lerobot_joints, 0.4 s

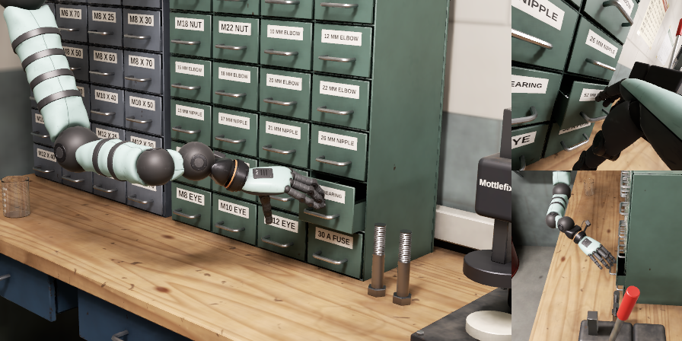R joints -1 23 77 -58 -27 30, 568 261 154, 13 56 -82, 71 53 47, 96, tips 15 -12 123, 26 105 124, 5 106 125, -16 106 122, -40 102 103. Torso joints 439. Camera 1667 -1019 648, -67 71 -24, 73 69 1
{"j1.pos": -1.3, "j2.pos": 23.3, "j3.pos": 76.5, "j4.pos": -57.7, "j5.pos": -27.3, "j6.pos": 29.7, "grip.pos": 100, "thumb_x.pos": 15.0, "thumb_y.pos": -12.0, "thumb_z.pos": 123.1, "index_x.pos": 25.9, "index_y.pos": 104.9, "index_z.pos": 124.3, "middle_x.pos": 5.0, "middle_y.pos": 106.4, "middle_z.pos": 125.3, "ring_x.pos": -16.1, "ring_y.pos": 106.2, "ring_z.pos": 121.7, "little_x.pos": -39.7, "little_y.pos": 102.0, "little_z.pos": 103.2, "t1.pos": 438.9}

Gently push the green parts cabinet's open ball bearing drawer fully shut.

{"j1.pos": -4.8, "j2.pos": 23.5, "j3.pos": 75.9, "j4.pos": -54.0, "j5.pos": -27.5, "j6.pos": 28.9, "grip.pos": 100, "thumb_x.pos": 15.0, "thumb_y.pos": -12.0, "thumb_z.pos": 123.1, "index_x.pos": 25.8, "index_y.pos": 107.6, "index_z.pos": 123.4, "middle_x.pos": 5.0, "middle_y.pos": 106.3, "middle_z.pos": 125.3, "ring_x.pos": -16.1, "ring_y.pos": 106.2, "ring_z.pos": 121.8, "little_x.pos": -39.7, "little_y.pos": 102.0, "little_z.pos": 103.2, "t1.pos": 438.9}
